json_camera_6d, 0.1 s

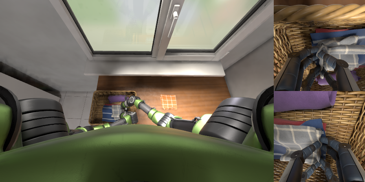R -117 177 1027, -13 42 90, 98 -6 18, 0, tips 0 -5 145, 12 11 145, -12 8 147. L -114 248 1000, -7 24 97, -99 -16 -3, 0, tips 0 4 144, 12 -9 144, -12 -6 147. Base. Head 0 69. Camera 1071, 0 -36 -93
{"right": {"position": [-0.117, 0.177, 1.027], "rotation": [-0.132, -0.903, 0.408, 0.982, -0.063, 0.178], "gripper": 0.000, "thumb": [0.000, -0.005, 0.145], "index": [0.012, 0.011, 0.145], "middle": [-0.012, 0.008, 0.147]}, "left": {"position": [-0.114, 0.248, 1.000], "rotation": [-0.145, 0.959, -0.243, -0.987, -0.157, -0.032], "gripper": 0.000, "thumb": [0.000, 0.004, 0.144], "index": [0.012, -0.009, 0.144], "middle": [-0.012, -0.006, 0.147]}, "base": [0.000, 0.000, 0.000], "head": [-0.001, 1.200]}

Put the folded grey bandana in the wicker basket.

{"right": {"position": [-0.112, 0.178, 1.031], "rotation": [-0.132, -0.906, 0.402, 0.981, -0.063, 0.181], "gripper": 0.000, "thumb": [0.000, 0.015, 0.133], "index": [0.012, -0.003, 0.139], "middle": [-0.012, -0.010, 0.138]}, "left": {"position": [-0.110, 0.250, 1.004], "rotation": [-0.145, 0.959, -0.245, -0.987, -0.157, -0.031], "gripper": 0.000, "thumb": [0.000, -0.014, 0.134], "index": [0.012, 0.001, 0.140], "middle": [-0.012, 0.012, 0.138]}, "base": [0.000, 0.000, 0.000], "head": [-0.001, 1.199]}
